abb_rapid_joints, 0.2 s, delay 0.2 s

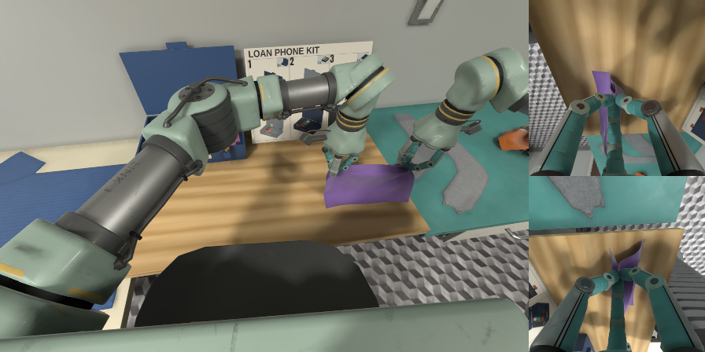R joints 87 72 -85 104 -124 110 26, 441 -421 114, 1 5 -100, -88 48 2, 0, tips 0 -4 147, 11 7 147, -4 4 147. L joints 88 -19 -85 66 -131 111 80, 436 -219 114, 0 -5 -100, 86 52 -2, 0, tips 0 6 147, 7 -7 146, -3 -7 146. Torso joints 381. Base. Head -4 53. Camera 99 -9 546, 60 -4 -80, -7 -100 0
T_ROB_R: MoveAbsJ [87.3,71.6,-84.9,104.2,-124.0,110.2,25.7], vmax, fine, tool0;
T_ROB_R: g_MoveTo 0.0;
T_ROB_R: Set_thumb [0.0,-4.1,147.0];
T_ROB_R: Set_index [10.8,7.2,147.1];
T_ROB_R: Set_middle [-4.4,4.0,147.1];
T_ROB_L: MoveAbsJ [87.7,-18.9,-85.1,66.3,-130.6,111.2,79.9], vmax, fine, tool0;
T_ROB_L: g_MoveTo 0.1;
T_ROB_L: Set_thumb [0.0,6.1,146.8];
T_ROB_L: Set_index [7.3,-7.1,146.0];
T_ROB_L: Set_middle [-2.8,-7.4,145.8];
Set_torso [380.5];
Set_base [0.0,0.0,0.0];
Set_head [-3.9,53.1];

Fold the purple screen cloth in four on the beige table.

T_ROB_R: MoveAbsJ [92.4,63.5,-81.6,107.4,-125.9,116.2,33.5], vmax, fine, tool0;
T_ROB_R: g_MoveTo 53.0;
T_ROB_R: Set_thumb [0.0,30.0,119.4];
T_ROB_R: Set_index [-29.0,-17.1,107.3];
T_ROB_R: Set_middle [34.8,-19.6,103.6];
T_ROB_L: MoveAbsJ [93.9,-7.5,-83.4,79.9,-129.7,114.4,81.2], vmax, fine, tool0;
T_ROB_L: g_MoveTo 48.6;
T_ROB_L: Set_thumb [0.0,-27.9,120.5];
T_ROB_L: Set_index [-28.2,16.2,107.9];
T_ROB_L: Set_middle [31.8,18.0,106.3];
Set_base [-0.1,-0.1,0.0];
Set_head [-4.0,53.1];
